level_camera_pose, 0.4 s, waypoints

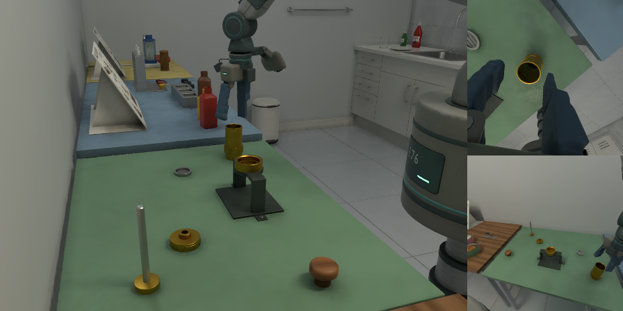R 23 312 1150, 2 100 1, 72 -2 69, 68. Base. Camera 443, 0 36 93, 100 0 0
R506578538502600501572498569068 B500500500

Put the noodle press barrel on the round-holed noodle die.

R506590536502600501572498569068
